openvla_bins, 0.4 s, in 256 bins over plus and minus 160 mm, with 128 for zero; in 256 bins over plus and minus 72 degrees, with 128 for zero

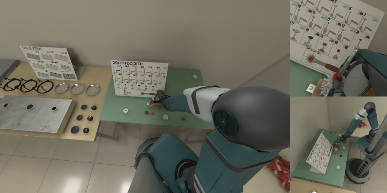R 77 18 739, -32 39 87, 20 -87 46, 9, tips 18 29 106, 18 62 108, 7 44 66. Base. Head 50 62. Camera 763, 0 -47 -88

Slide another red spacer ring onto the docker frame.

128 130 133 128 128 128 35 128 124 129 127 134 129 128 128 128 128 128 128 128 128
